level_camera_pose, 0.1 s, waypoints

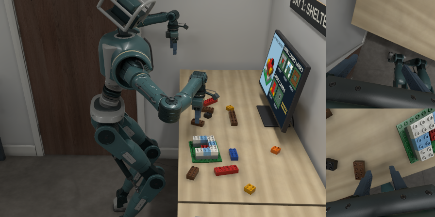R 157 856 1493, 1 100 -1, -22 -1 -98, 44. L 56 732 2143, 1 100 0, 13 0 -99, 110. Base. Camera 934, 0 47 88, 100 1 0
R539714623501600499478499402044 L514683786501600500513500401110 B500500500

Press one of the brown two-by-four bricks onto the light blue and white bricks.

R541719641501600500456500410044 L514683786500600500513500401110
